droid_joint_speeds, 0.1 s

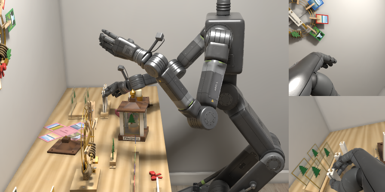R joints 42 -2 -64 72 -29 -92 156, 585 -10 122, 82 15 -55, 18 -98 0, 12, tips 15 32 124, 24 58 125, 6 59 125, -10 40 65, -21 39 58. L joints 9 26 39 124 89 -47 45, 416 354 492, 51 -84 18, -77 -54 -36, 96, tips 15 12 123, 21 -106 124, 4 -106 125, -13 -107 122, -28 -104 102. Torso joints 336. Base. Camera 44 1840 752, 17 -93 -32, -99 -17 -2

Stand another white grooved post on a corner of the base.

[0.03, 0.01, 0.04, 0.10, 0.01, -0.07, -0.09, 1.00, 0.000, 0.000, 0.000, 0.000, 0.000, 0.000, 0.000, 0.000, 0.000, 0.000, 0.000, -0.011, 0.008, 0.000, -0.012, 0.00, 0.00, 0.00, 0.00, 0.00, 0.00, 0.00, 0.00, 0.000, 0.000, 0.000, 0.000, 0.000, 0.000, 0.000, 0.000, 0.000, 0.000, 0.000, 0.000, 0.000, 0.000, 0.000, 0.000, 0.000, 0.000, 0.00]
